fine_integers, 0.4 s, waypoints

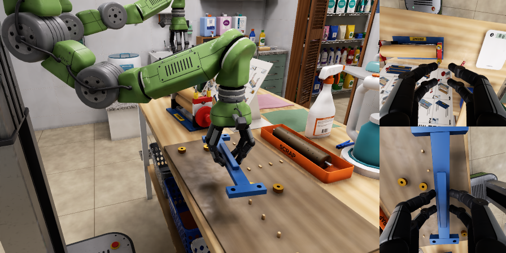R 443 -398 115, 1 -1 -100, -97 24 -1, 22, tips 19 -19 146, 18 19 146, -18 19 146, -18 -19 146. L 566 278 280, 0 -1 -100, -3 100 -1, 19, tips 18 18 146, 18 -18 147, -18 -18 147, -18 18 147. Base. Camera 147 -877 443, 34 85 -40, 93 -38 -1
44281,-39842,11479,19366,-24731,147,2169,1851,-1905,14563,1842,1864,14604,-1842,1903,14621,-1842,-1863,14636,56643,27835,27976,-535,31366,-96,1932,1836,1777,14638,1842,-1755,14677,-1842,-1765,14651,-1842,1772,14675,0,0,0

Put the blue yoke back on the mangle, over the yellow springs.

48267,-27038,17128,20249,-24088,23,698,1851,160,13631,1842,-1146,13066,-1842,-1226,13073,-1842,1318,13003,56619,27871,27972,-534,31356,-119,1965,1836,1802,14646,1842,-1790,14688,-1842,-1800,14662,-1842,1776,14705,-16,-2,0
